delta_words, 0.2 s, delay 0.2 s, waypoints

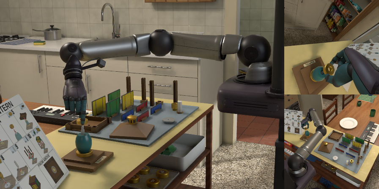R -215 444 1378, 1 100 -1, 21 -1 -98, 19, tips 15 23 124, 15 70 125, 7 45 63, -10 43 56, -22 42 51. Base. Camera 1460, -1 26 97, 100 3 0

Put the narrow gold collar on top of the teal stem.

R left 1 down 17 away 1 close 15t501510497i502489497m500500500r500500500l501499500 B500500500
